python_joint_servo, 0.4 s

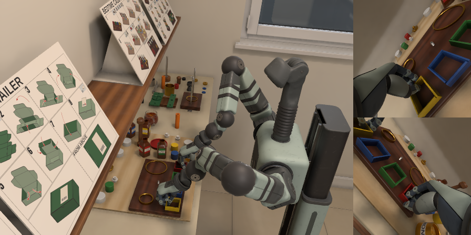R joints 146 8 60 136 55 6 28, 392 -40 39, 0 0 -100, 100 6 0, 0, tips 14 32 105, 24 44 106, 5 44 104, -8 35 47. L joints 144 42 48 135 57 11 -8, 439 184 39, -1 0 -100, -100 6 1, 0, tips 13 -31 104, 23 -43 106, 4 -43 104, -9 -36 47. Torso joints 534. Base. Camera 320 1165 977, 9 -86 -51, -99 -14 6
right.servo_j([2.552, 0.136, 1.044, 2.368, 0.964, 0.106, 0.493])
right.gripper.move(0.000)
right.move_thumb(0.014, 0.032, 0.105)
right.move_index(0.024, 0.044, 0.106)
right.move_middle(0.005, 0.044, 0.104)
right.move_ring(-0.008, 0.035, 0.047)
left.servo_j([2.511, 0.738, 0.843, 2.365, 1.003, 0.196, -0.134])
left.gripper.move(0.000)
left.move_thumb(0.013, -0.031, 0.104)
left.move_index(0.023, -0.043, 0.106)
left.move_middle(0.004, -0.043, 0.104)
left.move_ring(-0.009, -0.036, 0.047)
torso.move(0.534)
base.move(0.000, 0.000, 0.000)

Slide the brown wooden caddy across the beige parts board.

right.servo_j([2.577, 0.119, 1.100, 2.441, 0.987, 0.094, 0.589])
right.move_thumb(0.014, 0.038, 0.102)
right.move_index(0.020, 0.041, 0.105)
right.move_middle(0.005, 0.042, 0.103)
left.servo_j([2.550, 0.746, 0.847, 2.451, 1.023, 0.196, -0.066])
left.move_thumb(0.013, -0.037, 0.102)
left.move_index(0.021, -0.040, 0.105)
left.move_middle(0.004, -0.041, 0.103)
left.move_ring(-0.009, -0.036, 0.048)
base.move(0.000, 0.000, 0.001)
